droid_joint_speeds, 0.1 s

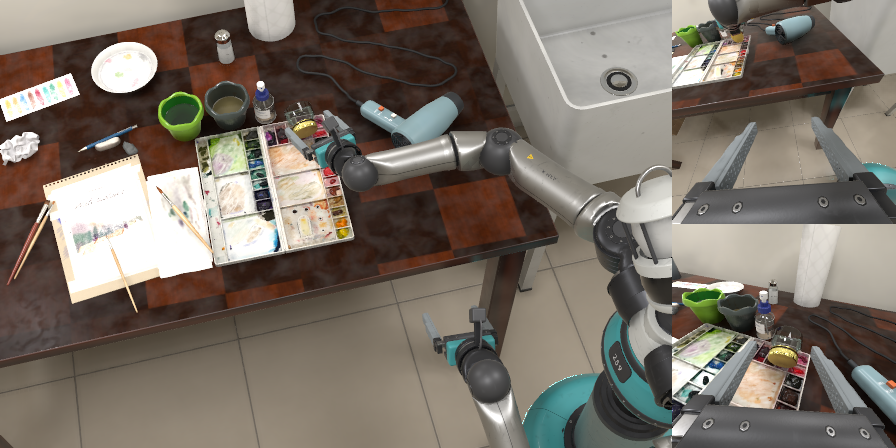R joints 74 67 -76 67 -163 72 88, 484 -671 75, 27 -89 -37, -96 -28 -2, 80. L joints 59 17 -57 115 -105 66 -10, 325 -176 76, 0 -82 -58, -100 5 -6, 80. Torso joints 21. Camera 640 553 1686, -8 -52 -85, -97 22 -4

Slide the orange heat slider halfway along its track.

[0.25, -0.51, -0.88, -1.14, 0.13, -0.48, 0.47, 0.00, 0.02, 0.00, 0.01, 0.02, 0.01, 0.01, 0.02, 0.00, -0.008]
